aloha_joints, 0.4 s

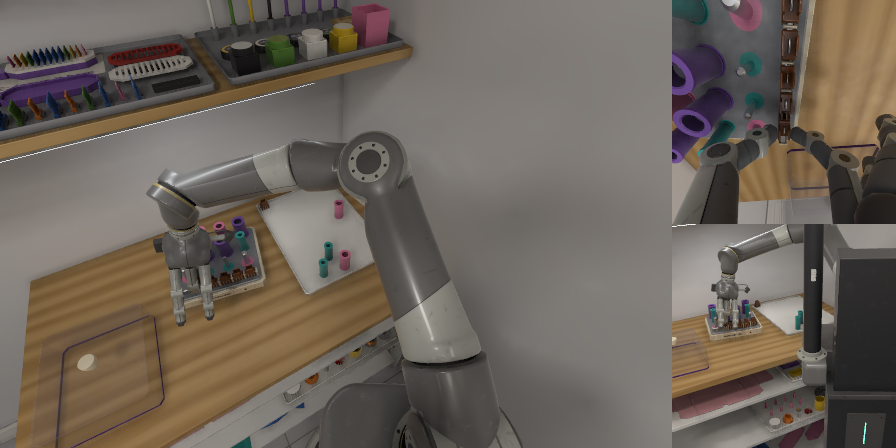R joints -12 60 65 87 -70 71 -137, 423 534 92, -9 19 -98, -94 -35 2, 15, tips 0 -20 176, 30 118 161, 0 18 178, -30 119 161. Torso joints 712. Base. Camera 18 159 778, 66 2 -75, 3 -100 0
[-0.207, 1.055, 1.141, 1.513, -1.214, 1.231, -2.384, 0.10, 0.000, -0.020, 0.176, 0.030, 0.118, 0.161, 0.000, 0.018, 0.178, -0.030, 0.119, 0.161, 0.712, 0.000, 0.000, 0.000]

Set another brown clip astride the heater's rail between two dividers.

[-0.211, 1.070, 1.128, 1.519, -1.221, 1.208, -2.371, 0.07, 0.000, -0.019, 0.176, 0.030, 0.118, 0.161, 0.000, 0.016, 0.177, -0.030, 0.119, 0.161, 0.712, 0.000, 0.000, 0.000]
